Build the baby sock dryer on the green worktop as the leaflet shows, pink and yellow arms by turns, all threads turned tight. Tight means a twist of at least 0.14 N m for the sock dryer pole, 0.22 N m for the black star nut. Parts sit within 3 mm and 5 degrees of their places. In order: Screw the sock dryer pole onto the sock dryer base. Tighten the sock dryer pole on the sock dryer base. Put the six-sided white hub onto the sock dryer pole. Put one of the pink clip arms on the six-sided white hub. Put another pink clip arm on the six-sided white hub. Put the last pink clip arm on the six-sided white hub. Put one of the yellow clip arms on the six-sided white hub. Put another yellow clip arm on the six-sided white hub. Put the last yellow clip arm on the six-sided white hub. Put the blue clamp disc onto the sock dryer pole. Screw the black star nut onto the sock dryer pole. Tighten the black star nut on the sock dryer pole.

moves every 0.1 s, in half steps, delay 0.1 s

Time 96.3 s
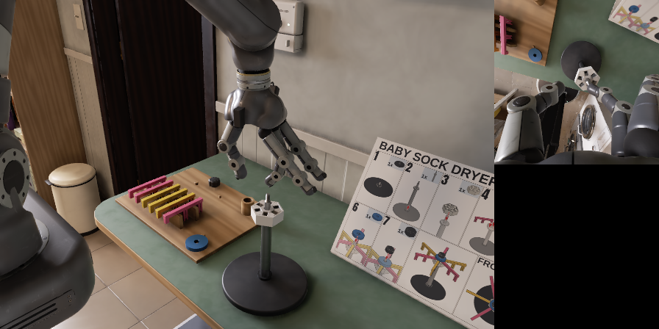C528 R501595426504600500592496461037t500468676i530620661m500528678r470623659e425470393

R433540573499390498500t500505500m500494500
R437542564500390500500t500506500e506508513
R440546560502390501500t500502499m500494498r500501499e510512520
R443550562502390501500t500503500m500498500r500502498e517514524
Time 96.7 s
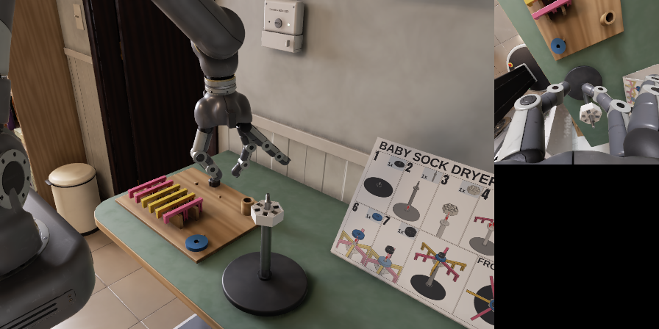C528 R485605444504600502585495553018t500478676i530620661m500519678r470623659e425471396

R445552561502390499500i500503497
R444556559502390499500r500503497
R446560559502392501500
R446564559502394501500i500503497
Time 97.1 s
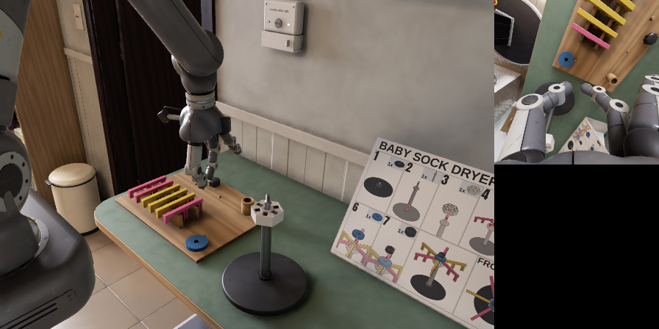C528 R472617458501600504515495599015t500480676i530619662m500518678r470622659e431476403

R448564558504398501500i500503497
R452560551502412501500i500503497
R462552542502432501500i500507494
R473538530502452501500
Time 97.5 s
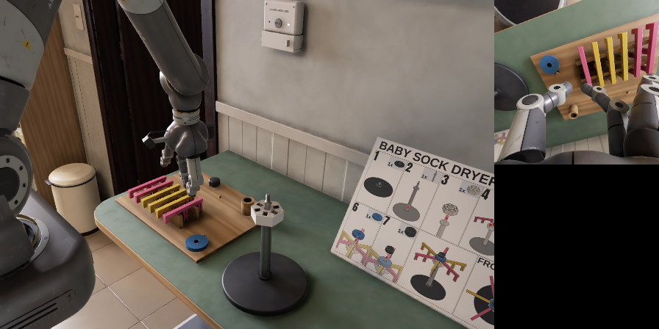C528 R461630470496600504446495584015t500480676i530617664m500518678r470622659e438485412

R485524519502470501500
R491512507
hold
R500500500500500500500
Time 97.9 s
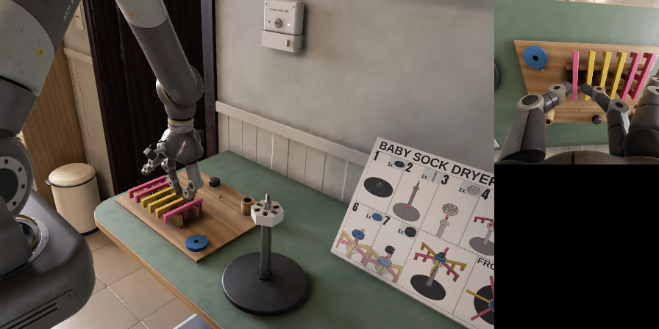C528 R458635473495600504431494572015t500480676i530625657m500518678r470622659e440488415

hold
hold
R501520498502500499500
R503538497
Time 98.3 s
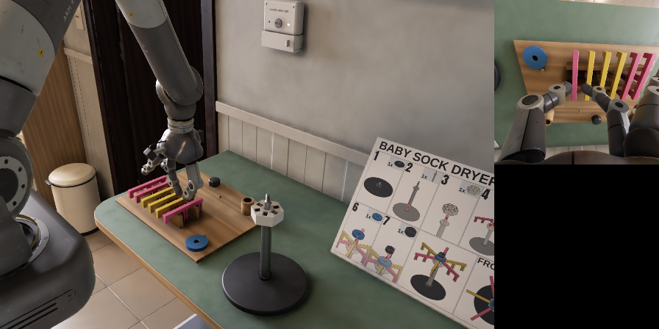C528 R458637473495600504430494571015t500480676i530625657m500518678r470622659e440489415

R503540497
R503532497
R505524495
R507518494e504510507
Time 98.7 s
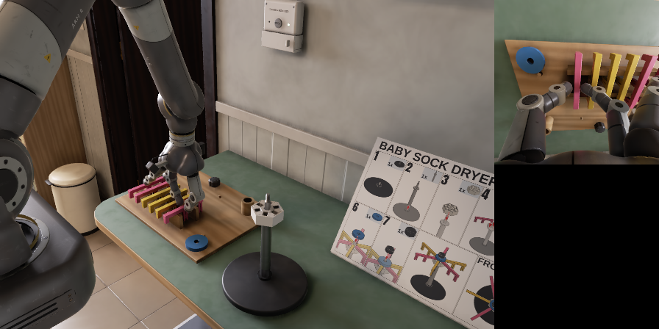C528 R459644473495600504430494572015t500480676i530625657m500518678r470622659e442492418

R505510495e501504504
hold
hold
hold
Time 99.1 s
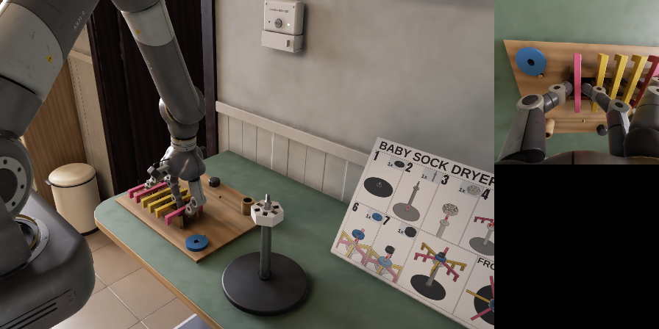C528 R459646472495600505430493572015t500480676i530625657m500518678r470622659e443493419

Rt500505500m500494500r500503497
hold
Rt500505500m500494500
Rt500502499m500496498r500503497
Rt500507497i500497502m500488495r500500499
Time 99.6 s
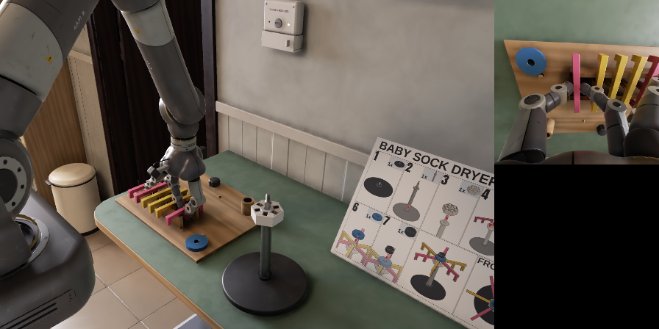C528 R460646472495600505430493571009t500483676i530625657m500515679r470622660e443493419

Rt500512495i500493506m500481491r500497503
Rt500513494i500492507m500479490r500494505
Rt500514494i500492506m500479490r500493505
R500494500i500492506r500493505
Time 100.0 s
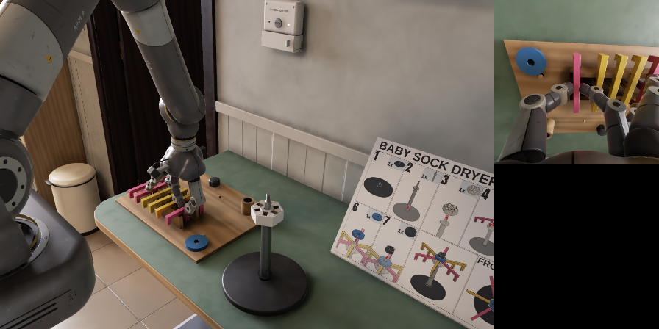C528 R460646472495600505430493571007t500484676i530620662m500513678r470618663e443493419

R500472500i500492506r500494504
R504444499500498500500i500492505r500493505
R523416485500492500500i500492505r500493504
R547404468500486500500
